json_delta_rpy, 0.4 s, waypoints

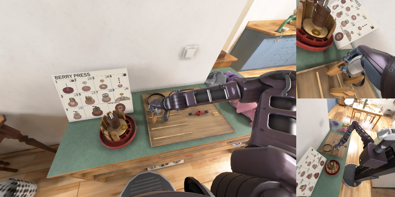R 429 -109 928, 5 3 -100, 80 60 6, 5, tips 13 30 104, 20 48 105, 5 48 105, -8 34 48, -18 34 44. Base. Camera 128 -18 1383, 67 -13 -74, -19 -98 0

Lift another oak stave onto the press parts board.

{"arm": {"position": {"x": 0.9, "y": -2.3, "z": -8.7}, "rotation": {"roll": -0.2, "pitch": -0.1, "yaw": 0.0}, "grip": 0.00, "thumb": {"thumb_x": 1.3, "thumb_y": 14.8, "thumb_z": -5.2}, "index": {"index_x": -1.6, "index_y": -7.0, "index_z": -2.9}, "middle": {"middle_x": -0.5, "middle_y": -6.1, "middle_z": -2.8}, "ring": {"ring_x": -0.1, "ring_y": 0.1, "ring_z": -0.3}, "little": {"little_x": 0.3, "little_y": 0.0, "little_z": 0.0}}, "base": {"forward": 0.0, "left": -0.1, "turn_left": 0.0}}
